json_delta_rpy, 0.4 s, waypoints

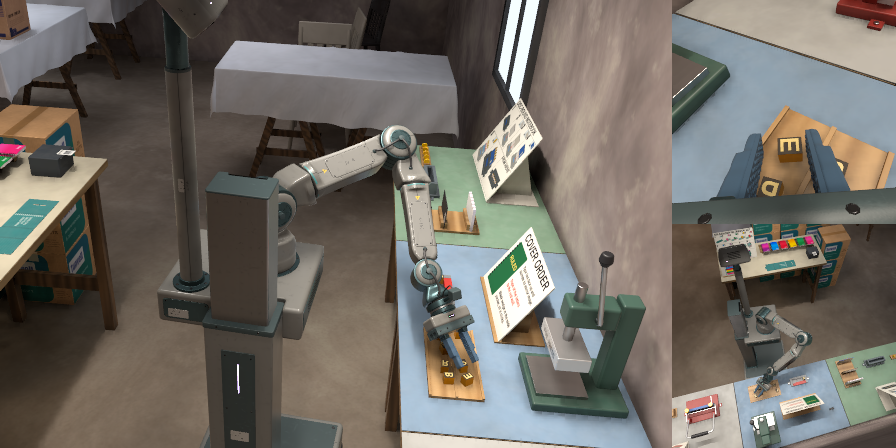R -77 -520 64, -62 -52 -58, -64 77 -1, 35. Base. Camera -1305 -346 1107, 86 11 -50, 16 -99 6

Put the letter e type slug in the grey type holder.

{"arm": {"position": {"x": -17.3, "y": -8.6, "z": -28.4}, "rotation": {"roll": 0.0, "pitch": 0.0, "yaw": -1.2}}, "base": {"forward": 0.1, "left": 0.0, "turn_left": 0.0}}
